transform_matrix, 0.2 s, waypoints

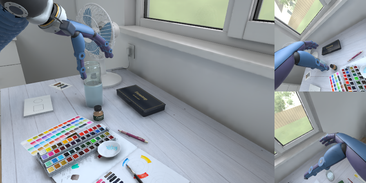R 663 -103 468, 70 55 -45, 62 -79 0, 116, tips 15 -27 139, 23 111 142, 6 111 142, -11 111 137. L 681 329 238, 16 11 -98, -88 -43 -19, 101, tips 14 -21 148, 25 -134 133, 5 -139 139, -15 -148 125. Camera 516 -170 421, 50 75 -44, 84 -54 2
right matrix: 0.353 0.619 0.702 0.663 0.278 -0.786 0.553 -0.103 0.893 0.000 -0.449 0.468; gripper: 0.116; thumb: 0.015 -0.027 0.139; index: 0.023 0.111 0.142; middle: 0.006 0.111 0.142; ring: -0.011 0.111 0.137
left matrix: 0.441 -0.883 0.159 0.681 -0.897 -0.429 0.109 0.329 -0.028 -0.191 -0.981 0.238; gripper: 0.101; thumb: 0.014 -0.021 0.148; index: 0.025 -0.134 0.133; middle: 0.005 -0.139 0.139; ring: -0.015 -0.148 0.125

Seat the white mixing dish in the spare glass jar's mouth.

right matrix: 0.352 0.619 0.703 0.662 0.277 -0.786 0.553 -0.104 0.894 0.000 -0.448 0.469
left matrix: 0.367 -0.925 0.099 0.662 -0.928 -0.357 0.105 0.277 -0.062 -0.131 -0.989 0.235; gripper: 0.094; thumb: 0.015 -0.029 0.148; index: 0.025 -0.133 0.133
